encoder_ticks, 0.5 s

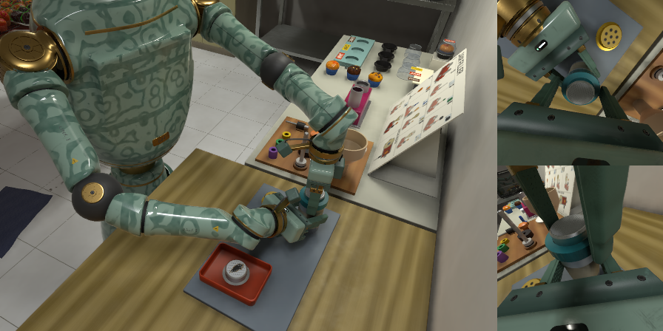R joints 66 15 -69 59 -68 41 -85, 624 62 60, 24 91 -33, 97 -26 0, 57. L joints 84 0 -56 47 100 -127 -70, 622 54 111, 0 -1 -100, -44 90 -1, 75. Torso joints 287. Base. Camera 846 -494 692, -45 60 -66, 77 64 5
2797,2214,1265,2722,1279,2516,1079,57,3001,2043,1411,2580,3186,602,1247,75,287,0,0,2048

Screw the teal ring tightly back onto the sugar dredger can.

2796,2213,1265,2722,1279,2515,1078,47,3014,2052,1372,2576,3211,630,1902,75,287,0,0,2048
